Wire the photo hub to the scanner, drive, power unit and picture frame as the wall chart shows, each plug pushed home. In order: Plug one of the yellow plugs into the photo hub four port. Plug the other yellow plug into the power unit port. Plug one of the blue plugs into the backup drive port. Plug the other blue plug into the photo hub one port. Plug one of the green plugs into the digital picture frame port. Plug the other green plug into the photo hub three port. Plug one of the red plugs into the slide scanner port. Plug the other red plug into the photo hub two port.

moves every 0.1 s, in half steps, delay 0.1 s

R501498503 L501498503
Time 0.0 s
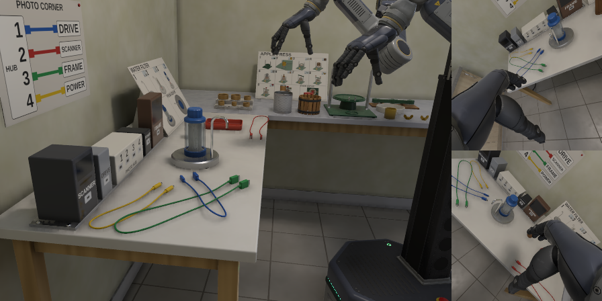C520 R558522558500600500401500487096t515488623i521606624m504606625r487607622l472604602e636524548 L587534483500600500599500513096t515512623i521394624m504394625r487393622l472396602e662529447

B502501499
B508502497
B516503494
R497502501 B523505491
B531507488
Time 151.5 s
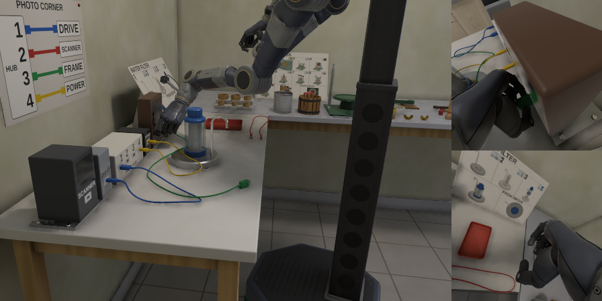C520 R531532646500600500408500540017t517524606i517570607m506544574r490540566l479539560e540529584 L445599565463592510524499597006t514468605i518438608m506455563r490457555l478458550e524543531

L487490506t504488495i503515492
L492490505t501496498i501506498
Lt500501500i500499500
Lt500502500i500499500
L495492502500500500500t500504501i500498499
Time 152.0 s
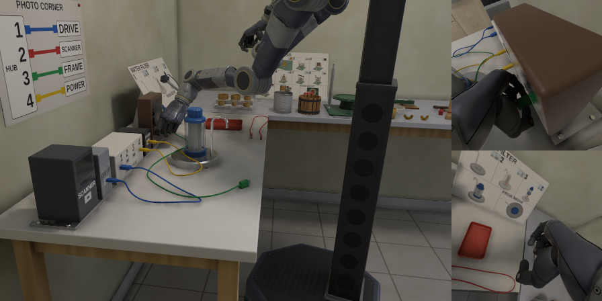C520 R530532646500600500408500540017t517524606i517570607m506544574r490540566l479539560e540529584 L444599565462592510524499597008t514468606i517435609m506455563r490457555l478458550e524543531

L499488502t500505500i500497499
L511472500t501507500i499493499m500501505r500502504l501502502
L525454496t502506501m500502507r500501503l500502505
L550448491t502503501m500501507r500502507l500501504
L566446488i500499500m500500506r500501504l500501506
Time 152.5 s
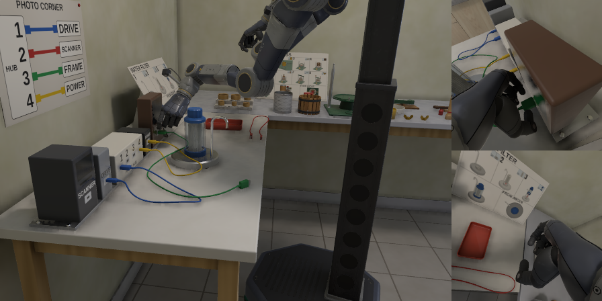C520 R530532646500600500408500540017t517524606i517570607m506544574r490540566l479539560e540529584 L447592565462592510524499597019t515477606i517428608m506457569r490458559l478460554e526544530

L562434489t501500500i500501500
L544428491m500499503r500500502l501500504
L523452496
Lm500500501r500500502l500500501
Lr500500502
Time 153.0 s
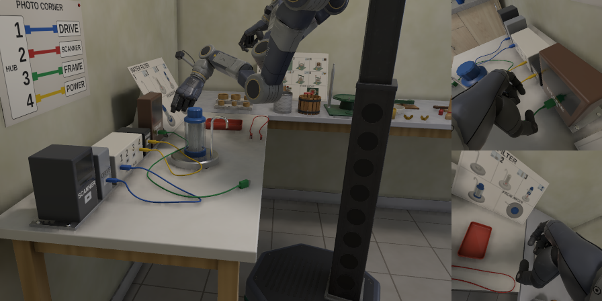C520 R531532646500600500408500540017t517524606i517570607m506544574r490540566l479539560e540529584 L459577563462592510524499597020t517477607i517429608m506456574r490459564l479461559e532548525

hold
hold
L503498497t501502504i500497506m500500504
Lt501511513i501486515m499496522
Lt500523517i504474516m499473543
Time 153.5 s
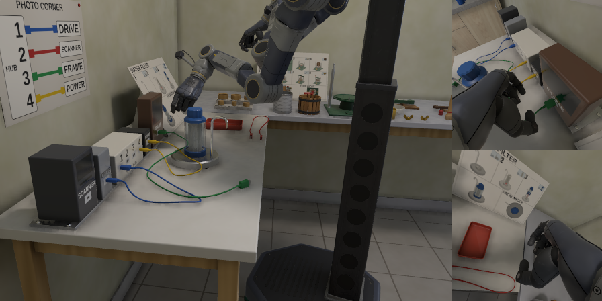C520 R531532646500600500408500540017t517524606i517570607m506544574r490540566l479539560e540529584 L459577563462592510524499597022t517479609i516426612m506457578r490460565l478461560e532548525

Lt499530511i506472508m500448543
Lt498523503i505485502m501445525
Lt498512499i503496500m501468506
Li502498500m501484500
hold
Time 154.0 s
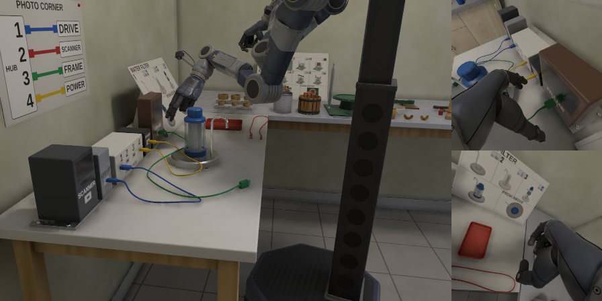C520 R531532646500600500408500540017t517524606i517570607m506544574r490540566l479539560e540529584 L459577563462592510524499597096t515512623i523397625m506399625r490460565l478461560e532548525

hold
hold
L500498500e509498510
Le521498518
Le528498523
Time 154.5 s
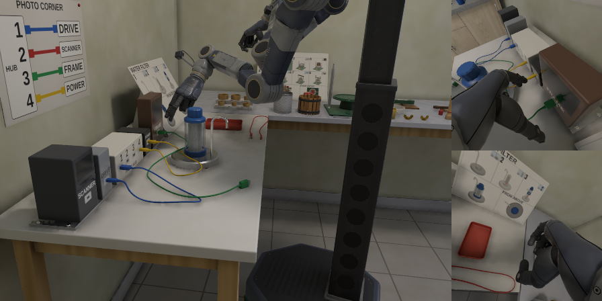C520 R530532646500600500408500540017t517524606i517570607m506544574r490540566l479539560e540529584 L459577563462592510524499597096t515512623i524394624m506394625r490460565l478461560e533548526

Le528498523
Le527496525
Le527494525
Le526494527
Le526492527
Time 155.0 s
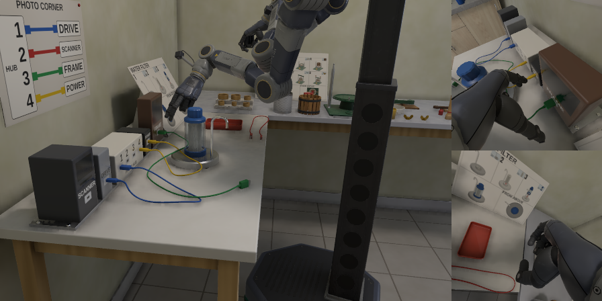C520 R531532646500600500408500540017t517524606i517570607m506544574r490540566l479539560e540529584 L459577563462592510524499597096t515512623i524395624m506394625r490459565l478461560e541547533

Le526490529
Le527488529
Le527486531
Le527482531
Le526480533
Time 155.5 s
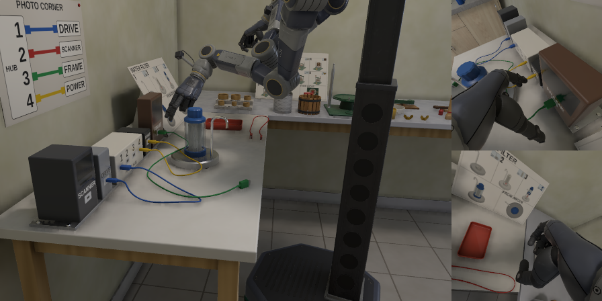C520 R531532646500600500408500540017t517524606i517570607m506544574r490540566l479539560e540529584 L459577564462592510524499597096t515512623i524395624m506394625r490459566l478461560e548545540

Le525478535
Le525474537
L504488495t500496501i500505501m500505500e524474533
L508452484500506500500t500489501i500512501m500512500e516492508
L515420471502512501500t500486501i500513501m500512500e513512483
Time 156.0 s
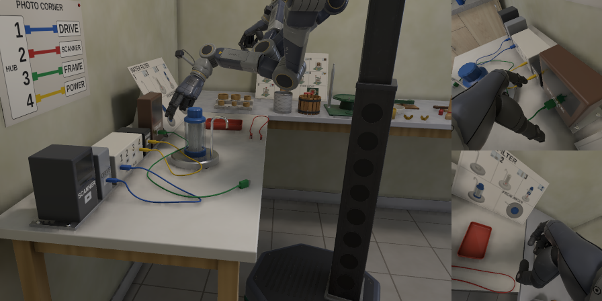C520 R530532646500600500408500540017t517524606i517570607m506544574r490540566l479539560e540529584 L459575563463592511525499597096t515509624i524398625m506397625r490460566l478461560e555538549

L523420449501518503500t500488500i500511500m500512500
L530440430501526503500t500489500i500510500m500512500
L530470413501532503500t500488500i500510500m500512500
L517490404501538503500t500487500i500510500m500512500
L475496412502542505500t500489500i500511500m500512500
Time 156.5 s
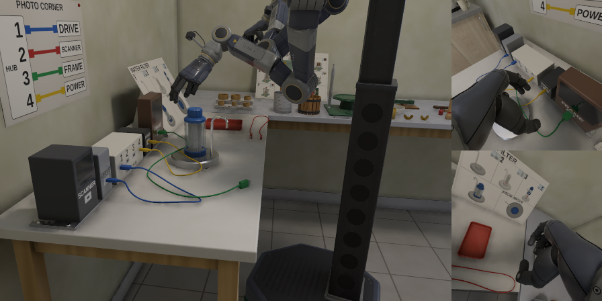C520 R531532646500600500408500540017t517524606i517570607m506544574r490540566l479539560e540529584 L466560546464591520547499588056t515489625i524418626m506417625r490460566l478461560e562547535

L439498424502546505500t500491500i500512500m500512500
L429500427503546503500t500491500m500510500
L441500423505544504500t500492500i500507500
L480498411505536504500t500497500
L519498403503528503500i500503499m500502499
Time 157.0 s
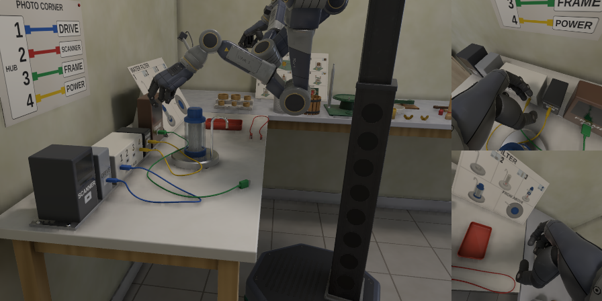C520 R530532646500600500408500540017t517524606i517570607m506544574r490540566l479539560e540529584 L452560525474589537579498561027t515474625i524432626m506433625r490459566l478461560e556553520

L537500407503522503500t500499500m500501500
L538498416503520503500e535494342
L540498415502520501500i500499500e543476356
L543500409502522501500e552466389
L546502406504524501500
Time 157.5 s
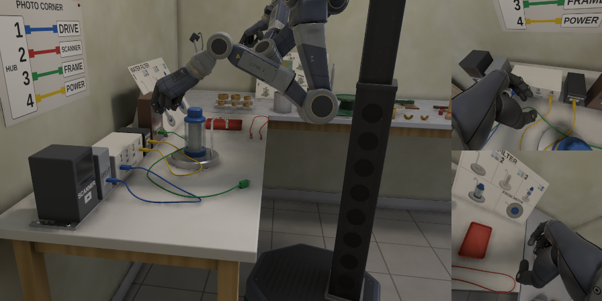C520 R530532646500600500408500540017t517524606i517570607m506544574r490540566l479539560e540529584 L462559500480588543590499543025t515473625i524434625m506434625r490459566l478461560e564552485

L548502407504524500500
L550500408504524500500
L551500410504526501500
L562498436504534501500
L577498467506544500500
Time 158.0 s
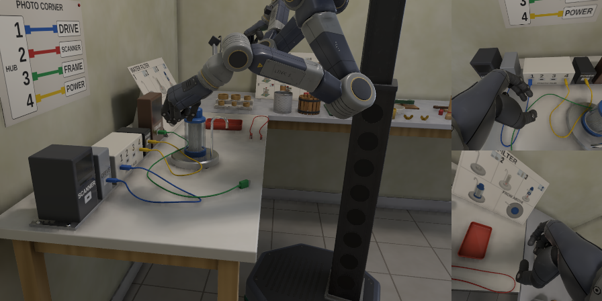C520 R530532646500600500408500540017t517524606i517570607m506544574r490540566l479539560e540529584 L476560475491587549598499520025t515473625i524433625m506434625r490459566l478461560e578542467

L585498489506548500500
L588498503506550500500
L585504508506550500500
L577512505507550498500
L557540502505552498500
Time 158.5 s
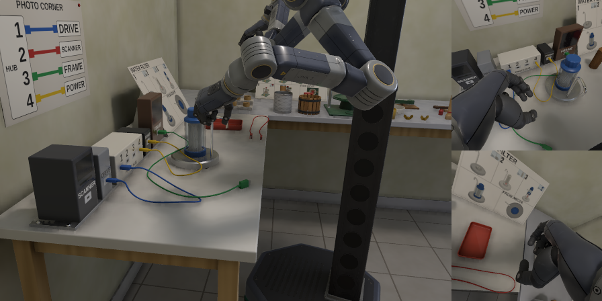C520 R530532646500600500408500540017t517524606i517570607m506544574r490540566l479539560e540529584 L499560473513584552597500476025t515473625i524433625m506434625r490459566l478461560e588534463

L531574497506552496500
L513594494506550496500
L505602491503550497500
L505604491503550497500
L506602489503548497500
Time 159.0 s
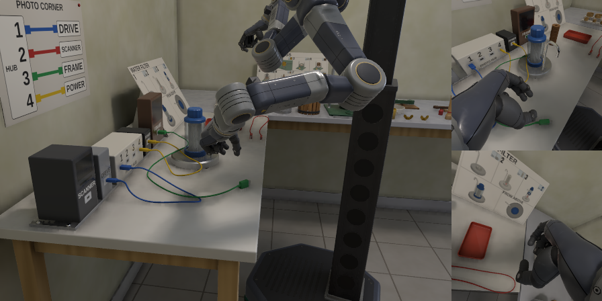C520 R530532646500600500408500540017t517524606i517570607m506544574r490540566l479539560e540529584 L506582471539581544575500434025t515473625i524433625m506434625r490459566l478461560e578533454

L507570494503534499500
L505526498
L504502500
hold
hold
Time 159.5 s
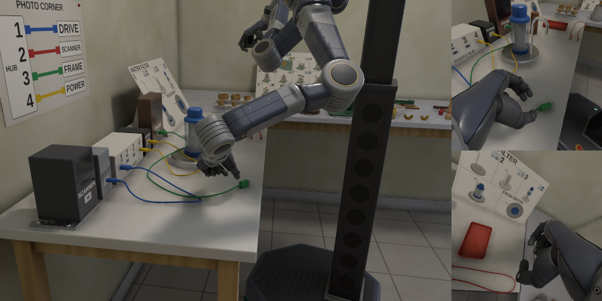C520 R530532646500600500408500540017t517524606i517570607m506544574r490540566l479539560e540529584 L507594470548580537560500420025t515473625i524433625m506434625r490459566l478461560e565533450

L520510516
L546526536
L546534536
L526534521
L512528507
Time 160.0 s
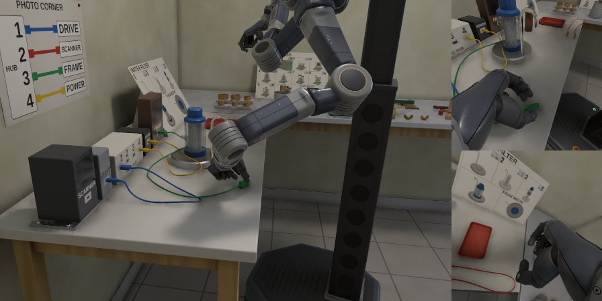C520 R531532646500600500408500540017t517524606i517570607m506544574r490540566l479539560e540529584 L514600476548580537561500421025t515473625i524433625m506434625r490459566l478461560e572536455

L504522501
L500514500
L502504501
hold
L503500499498500499500
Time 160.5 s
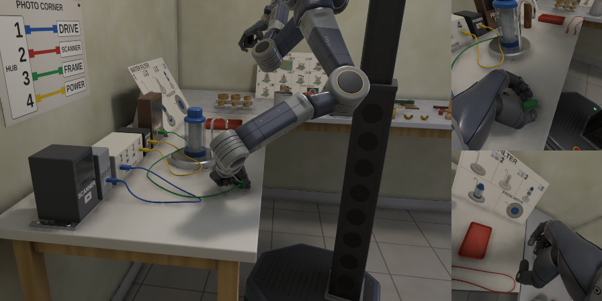C520 R530532646500600500408500540017t517524606i517570607m506544574r490540566l479539560e540529584 L515604476548580537561500420024t515473625i524433625m507434625r490459566l478461560e571537456

Lm500499500
Lt500497499m500501500
Lt500494499i500504500m500505500
L503498499t500495500
Li500504500m499505500
Lt500497500i500504500m499505500
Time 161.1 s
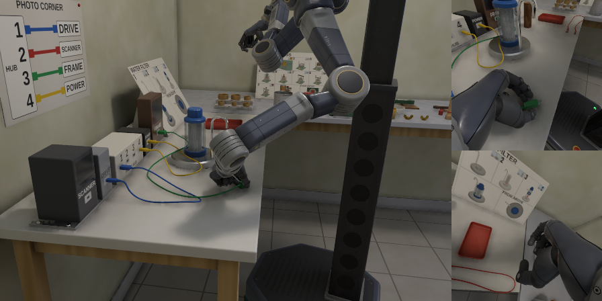C520 R530532646500600500408500540017t517524606i517570607m506544574r490540566l479539560e540529584 L515604476548580536560500420017t515469624i524436625m507437625r490459566l478461560e571537456

Lt500496500i500504500m500505500
Lt500496500i500504500m500505500
Lt500496500i500504500m500505500
Lt500501500i500504500m500499500
Lt500497499i500501500m500502499
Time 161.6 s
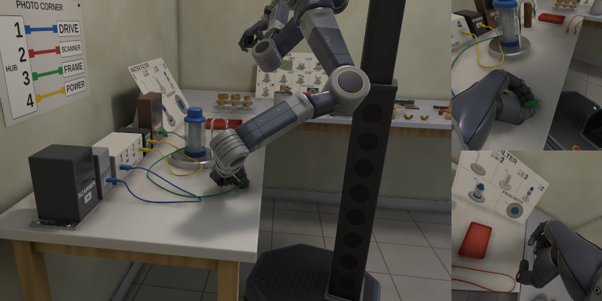C520 R530532646500600500408500540017t517524606i517570607m506544574r490540566l479539560e540529584 L515604476548580536561500420009t515466625i524442625m506443626r490459566l478461560e571537456

Lt500492497i499501499m500504498r500500499l501500499
Lt501489497i499502499m499505498r500500497l501500497
Lt500491497
Lt500492498i499504499r500500497l501500497
Lt500491498i499505498m500505498r500500497l501500497
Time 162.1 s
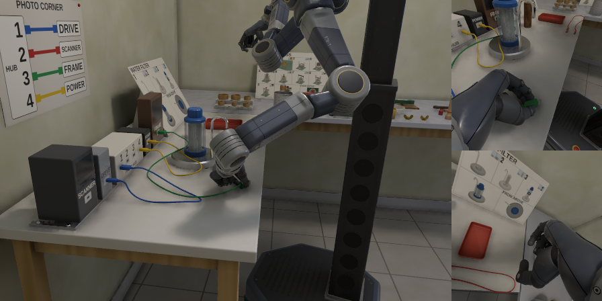C520 R530532646500600500408500540017t517524606i517570607m506544574r490540566l479539560e540529584 L515604476548580536561500420007t516464624i524441626m506443625r490460563l479461557e571537456

Lt500490497m500506497
Lr500500497l500500498
Lt500492498i500503499m500504498l500500498
Lr499499497l500499498
hold
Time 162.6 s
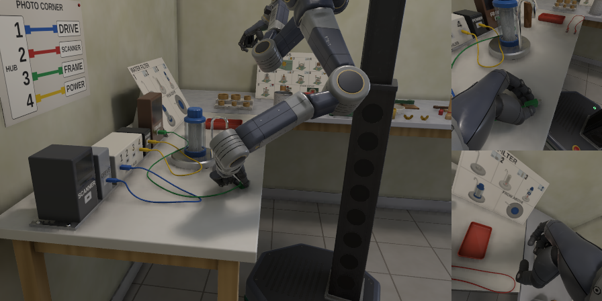C520 R530532646500600500408500540017t517524606i517570607m506544574r490540566l479539560e540529584 L515604476548580536561500420007t515464624i523442625m506443625r491460559l479461554e571537456

Ll500499499
hold
Lr500498499l500499499
L501494503
L501486503
L504468501
L504450501
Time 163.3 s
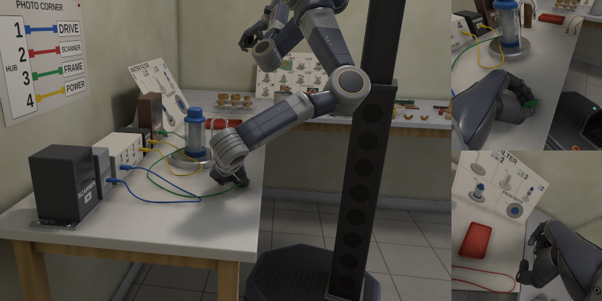C520 R530532646500600500408500540017t517524606i517570607m506544574r490540566l479539560e540529584 L515603476548580536561499420007t515464625i524442625m507443625r490457556l478459551e571537456

L502458501
L502480501
hold
hold
hold
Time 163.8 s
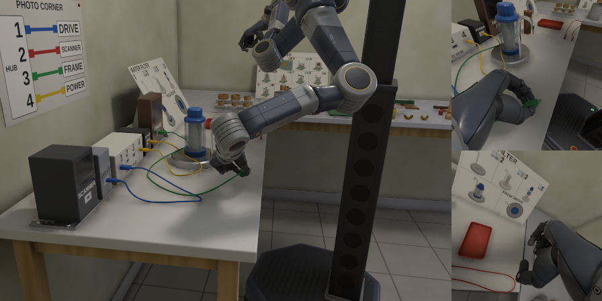C520 R530532646500600500408500540017t517524606i517570607m506544574r490540566l479539560e540529584 L515595476548580536561500420007t515464625i524442625m507443625r490457556l478459551e574535455

hold
hold
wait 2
L491484507491486496500t501490497i499504499m499505498
L478472513484470492500t502482493i498508497m499509496r500500501l500500501
L471478515479462488500t502477491i498511496m499512495
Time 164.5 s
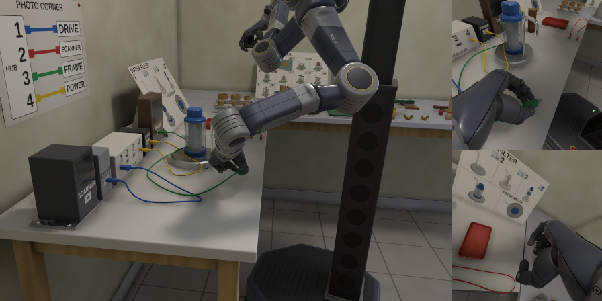C520 R530532646500600500408500540017t517524606i517570607m506544574r490540566l479539560e540529584 L513593477547580536566495425007t515464625i524442625m506443625r490457556l478459551e575535456

R499500497 L469490514478458485500t502477491r499500500l500499500
R468500471500494500500e498480448 L468496516478456483500t502478491
R436502442500488500500e503462405 L468498516481456482500r500499499
R426502425500486500500e524474402 L467500513484458481500
R429502420500486500500e541494419 L465500513485458477500t503475489i498513495m499513493
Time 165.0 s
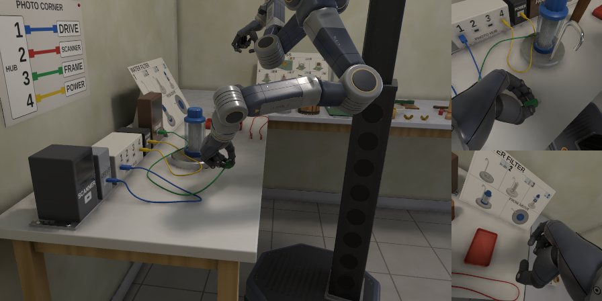C520 R521532637500600499406500534017t517524606i517570607m506544574r490540566l479539560e541525573 L504591481545580539587471460006t516463624i524442625m506443626r490457556l478458551e579537459

R440504414500486500500e553508432 L467498515486456475500t502478491i498511496m499511494r500500499
R451506409500484500500e560514437 L468498516488456476500
R456508407499484502500e563512447 L469498514490456475500
R454508406499484502500e560510454 L469498514495458474500
R451510409499486502500e552506464 L468500511497458473500
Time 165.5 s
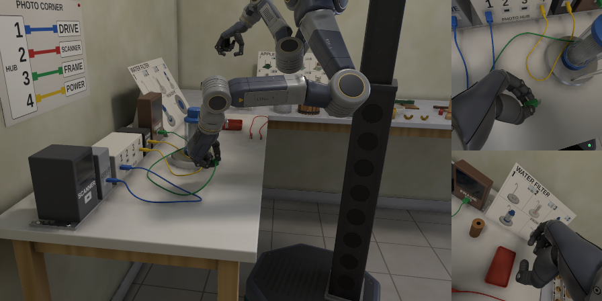C520 R505534612500600500402500520017t517524606i517570607m506544574r490540566l479539560e555526555 L494591485546574550585448500006t515463624i524442625m505444625r490457556l478458551e572539460

R446512411500486500500e540502472 L467502513500456472500
R440514414500484500500e529500479 L469502514502456473500
R440514416499484502500e521506491 L469500514503456474500t502476490i498512495m500512494
R442514416499486502500e514506497 L470500512507458475500t502478491m500511495
R442516414499486502500e508500495 L472500513511458476500
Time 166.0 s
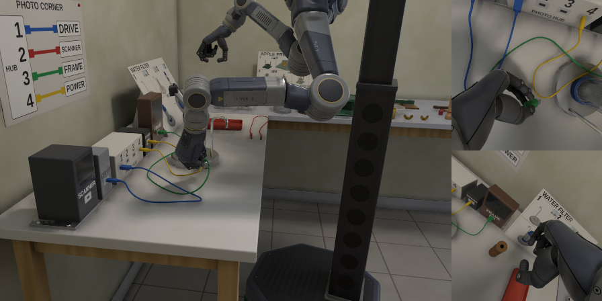C520 R489538588501600500400501506017t517524606i517570607m506544574r490540566l479539560e565527548 L485591489539561569562428529005t515463624i524442625m505444625r490457556l478458551e561542460

R442518414499486502500e504492491 L472500513513456477500i497511496
R442520416499484502500e496488492 L472500513513456477500m500511494
R442520416499484502500e489486494 L472502513517458478500
R441522418499486502500e485486494 L472502513518458481500t501478491
R441522418499486502500e480482497 L474502514521456484500
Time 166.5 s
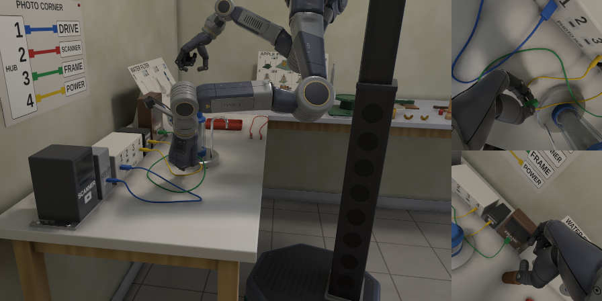C520 R473543564501600500400501492017t517524606i517570607m506544574r490540566l479539560e565524547 L475591493518544588531412537006t515463624i523442625m506444625r490457556l478458551e554543462

R441522418499486502500e477480500 L474500514525456486500
R443526419499486502500e471478504 L474500514524458488500
R443528419499486502500e466474506 L474502514523458489500
R441528418499486502500e458470510 L475502516526456493500
R444524426499486504500e455468513 L475502516527456495500
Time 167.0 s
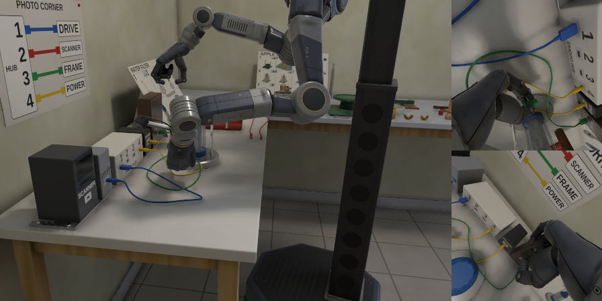C520 R456551540501600501402501478017t517524606i517570607m506544574r490540566l479539560e557518547 L466591497484522596506403523006t515463624i523442625m506443625r490457556l478458551e553547468

R467514456 L474502518527458497500
L471504519526460499500
R501498503499500502500 L457514518519468501500
L442524517513480500500
R501498503 L442524512t501477490i499512495m500512494
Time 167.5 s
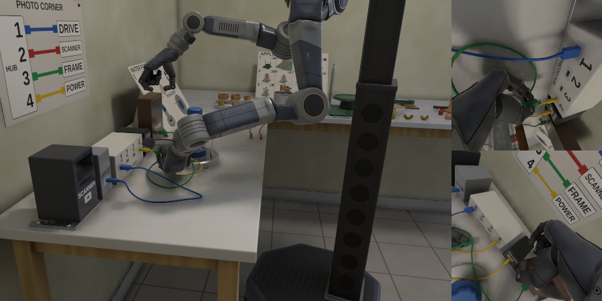C520 R450554532500600500404500473017t517524606i517570607m506544574r490540566l479539560e551514548 L454593501452501588500400502006t515463624i523442625m506443625r490457556l478458551e555551479

L450516507500496500500t502474488i498514494m499513493
L471506502t504469485i498515494m499516492
L493498502t504468484i497516493m498517491
Lt504471486i498514494m498515492l500500499
Lt502476490i498511496m495512494
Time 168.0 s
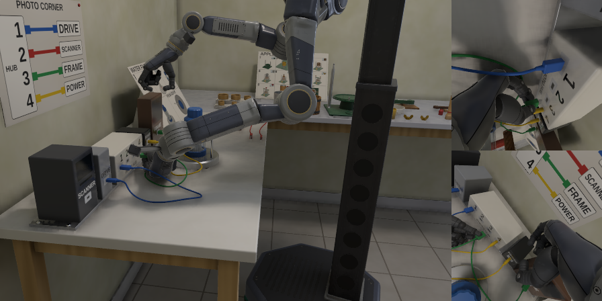C520 R450554532500600500404500474017t517524606i517570607m506544574r490540566l479539560e551514548 L445596502449500586500400500005t516463624i523443625m510444625r490457556l478458551e547549473

hold
Lm499513494
R501498503
R501498503
hold
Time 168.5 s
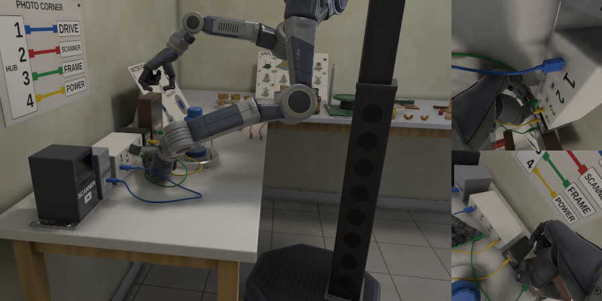C520 R450554532500600500404500474017t517524606i517570607m506544574r490540566l479539560e551514548 L445597502449501586500400500005t516463624i523442625m507443626r490457556l478458550e547549473

hold
L494498498493504502500
L486496497489506502500
L485496499490502503500
L491498501496500500500
L495496502
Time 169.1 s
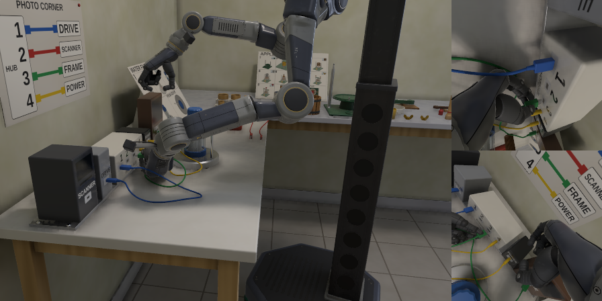C520 R450554532500600500404500474017t517524606i517570607m506544574r490540566l479539560e551514548 L443596502451505587501400506005t516463624i523442625m507443626r490457556l478458550e544547471

L493496502
L492496504
L492494504t503475489i498513495m498514493
L492494504t503472487i498514494m498515492
Lt504469485i497516493m499517491
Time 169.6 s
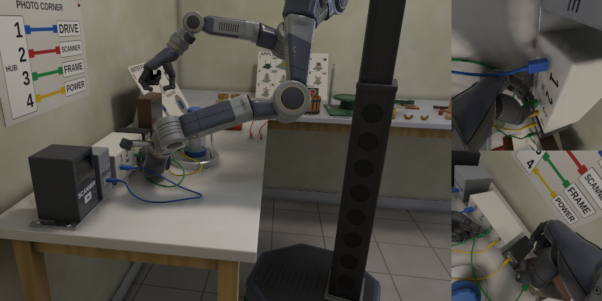C520 R450554532500600500404500473017t517524606i517570607m506544574r490540566l479539560e551514548 L441596502451506587501400507005t515463624i523442625m506443626r490457556l478458550e542547470

Lt505467484i497517493
Lm500517491
hold
L493494506
L489494507
